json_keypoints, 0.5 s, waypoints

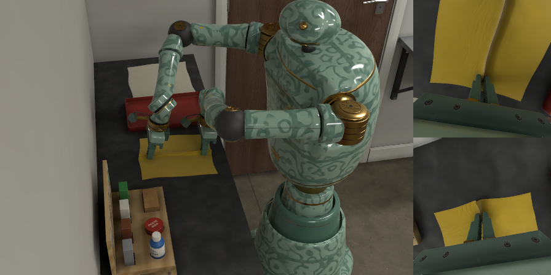R 544 -162 855, 25 -5 -97, -19 -98 0, 5. L 364 -125 855, 13 -2 -99, -19 -98 -1, 7. Base. Camera 819 1217 2047, -26 -74 -63, -95 33 0
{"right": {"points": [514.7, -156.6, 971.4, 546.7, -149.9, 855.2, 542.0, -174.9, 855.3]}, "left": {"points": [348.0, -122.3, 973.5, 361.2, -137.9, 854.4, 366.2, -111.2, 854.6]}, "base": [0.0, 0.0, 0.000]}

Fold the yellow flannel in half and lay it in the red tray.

{"right": {"points": [514.8, -157.7, 981.7, 546.6, -153.4, 865.6, 542.4, -175.4, 865.7]}, "left": {"points": [349.7, -121.3, 985.0, 362.9, -133.2, 865.9, 366.7, -113.6, 866.0]}}
